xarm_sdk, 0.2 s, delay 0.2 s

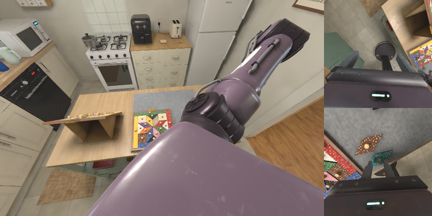R 99 -388 57, 0 0 -100, -98 -18 0, 32. L 510 222 452, 0 0 -100, 0 -100 0, 110. Base. Head -57 52. Camera 95 -65 718, 33 -51 -79, -84 -54 0
right.set_servo_cartesian([98.6, -387.6, 56.8, -179.8, -0.2, -79.8])
right.set_gripper_position(244)
left.set_servo_cartesian([510.2, 222.0, 451.7, -180.0, 0.1, 0.0])
left.set_gripper_position(850)
base.move(0.0, 0.0, 0.0)
head.move(-57.0, 52.3)

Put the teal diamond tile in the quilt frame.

right.set_servo_cartesian([98.1, -387.9, 38.9, -179.8, -0.2, -79.8])
right.set_gripper_position(58)
left.set_servo_cartesian([510.2, 222.2, 451.7, -180.0, 0.1, 0.0])
base.move(-0.1, -0.2, 0.0)
